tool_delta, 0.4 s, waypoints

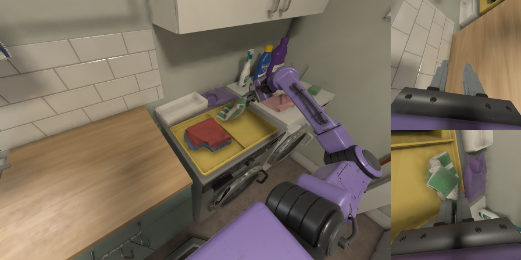R 259 399 614, -35 77 54, -41 -64 65, 11. L -488 298 185, 30 40 87, 30 82 -49, 33. Base. Head -32 46. Camera 573, 0 72 69, 100 0 0

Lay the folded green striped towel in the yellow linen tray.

R499373516482500500495 L500500500 B500500500
